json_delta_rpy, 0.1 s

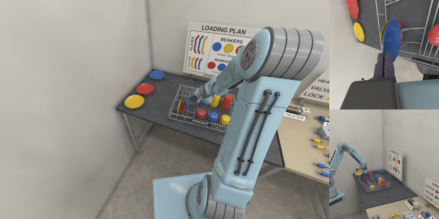R 544 -43 189, 46 45 -76, -22 -77 -59, 2. Base. Camera 18 176 679, 67 -8 -73, -11 -99 0

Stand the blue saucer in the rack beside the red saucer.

{"arm": {"position": {"x": -0.3, "y": -0.3, "z": -9.2}, "rotation": {"roll": -1.0, "pitch": 0.1, "yaw": 0.0}, "grip": 0.00}}
